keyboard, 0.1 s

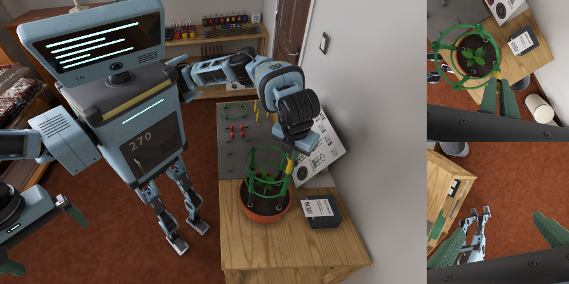R -348 414 153, 2 100 -2, -70 0 -72, 110. L 194 523 430, 14 98 14, 72 0 -70, 7. Base. Camera 973, -6 72 69, 100 9 0

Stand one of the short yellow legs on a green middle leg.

L> x7
